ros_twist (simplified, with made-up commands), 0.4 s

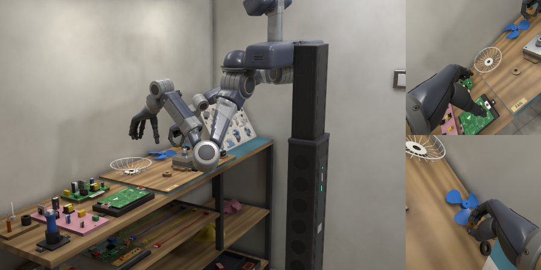R 583 -101 890, 1 -1 -100, 90 43 0, 11, tips 15 35 124, 24 61 125, 6 60 125, -10 43 56, -22 42 51. L 410 334 1041, 0 0 -100, -98 21 0, 96, tips 15 9 124, 21 -102 125, 4 -102 125, -12 -103 122, -27 -100 105. Base. Camera -680 1646 1476, 52 -82 -24, -84 -53 -2

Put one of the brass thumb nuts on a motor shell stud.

right_twist: {linear: {x: -0.066, y: 0.088, z: 0.013}, angular: {x: 0.00, y: 0.01, z: 0.72}}
right_gripper: {position: 0.000}
right_thumb: {thumb_x: -0.002, thumb_y: -0.007, thumb_z: 0.003}
right_index: {index_x: 0.000, index_y: 0.000, index_z: 0.000}
right_middle: {middle_x: 0.000, middle_y: 0.000, middle_z: 0.000}
right_ring: {ring_x: 0.000, ring_y: 0.000, ring_z: 0.000}
right_little: {little_x: 0.000, little_y: 0.000, little_z: 0.000}
left_twist: {linear: {x: 0.000, y: 0.000, z: 0.000}, angular: {x: 0.00, y: 0.00, z: 0.00}}
left_gripper: {position: 0.095}
left_thumb: {thumb_x: 0.000, thumb_y: 0.000, thumb_z: 0.000}
left_index: {index_x: 0.000, index_y: 0.000, index_z: 0.000}
left_middle: {middle_x: 0.000, middle_y: 0.000, middle_z: 0.000}
left_ring: {ring_x: 0.000, ring_y: 0.000, ring_z: 0.000}
left_little: {little_x: 0.000, little_y: 0.000, little_z: 0.000}
cmd_vel: {linear: {x: 0.000, y: 0.000}, angular: {z: 0.000}}
